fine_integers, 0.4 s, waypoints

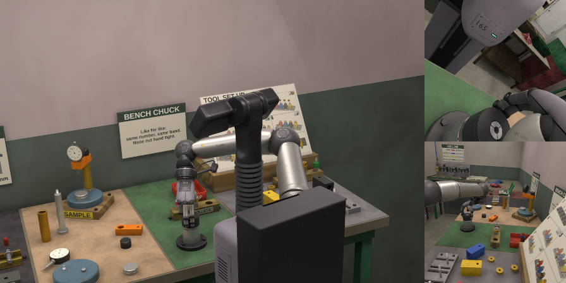R 385 -21 81, 0 -1 -100, -81 59 -1, 44, tips 13 11 105, 21 68 105, 5 68 105, -9 36 47. Base. Camera -961 700 867, 81 -48 -34, -53 -85 -4
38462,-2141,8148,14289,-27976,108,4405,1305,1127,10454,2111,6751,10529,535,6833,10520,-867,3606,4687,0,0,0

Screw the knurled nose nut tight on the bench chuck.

38496,-2081,8184,-799,-31454,80,2963,1406,4009,9754,1811,5163,10238,515,5322,10123,-870,3609,4679,-4,7,0
